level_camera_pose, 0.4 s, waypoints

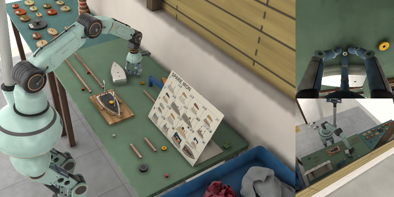R -81 1228 1762, 0 100 0, -25 0 -97, 20, tips 0 -17 147, 16 9 147, -16 9 147. Base. Camera 1246, 0 63 78, 100 0 0
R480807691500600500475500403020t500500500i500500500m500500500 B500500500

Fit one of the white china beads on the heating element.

R480807690500600500475500403000t500508500i493496500m507496500
